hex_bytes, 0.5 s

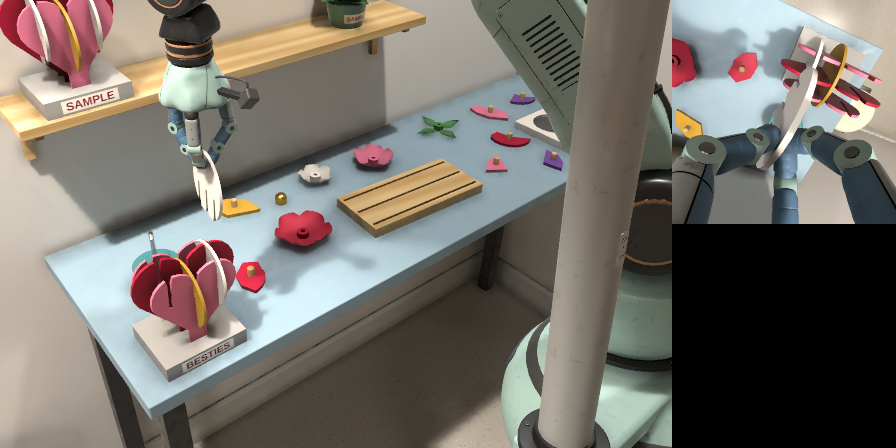R -187 483 821, -1 100 1, -86 0 -51, 1, tips 0 -11 146, 5 5 146, -6 5 145. Base. Camera 1545, 0 59 81, 100 -1 0

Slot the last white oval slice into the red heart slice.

9BFC488887FC7FF690FFF800800800800800800800800800800800800
